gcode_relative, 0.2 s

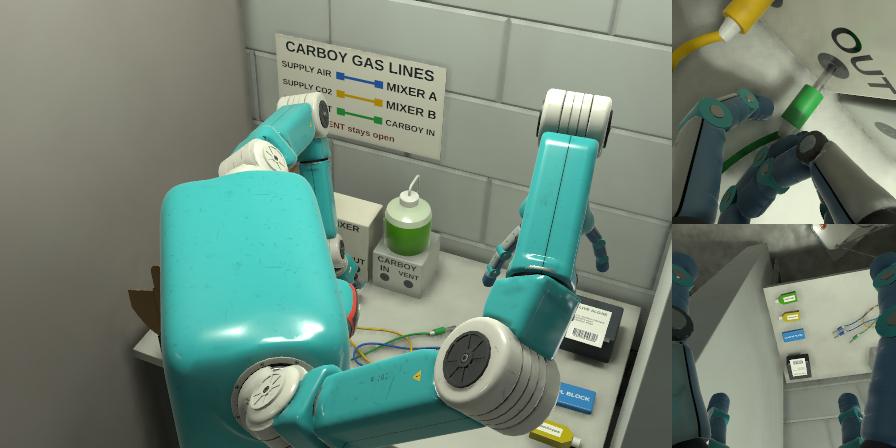R 363 -211 708, 0 0 -100, 0 100 0, 126, tips 0 -73 123, 72 0 123, 0 72 123, -72 0 123. L 239 522 38, 28 42 -86, 48 72 50, 0, tips 0 -23 80, 19 0 123, 0 6 96, -19 0 123. Base. Camera -12 -948 1426, 12 77 -63, 99 -16 -2

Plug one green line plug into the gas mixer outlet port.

T2 G91 G1 X-0.4 Y-0.7 Z1.9
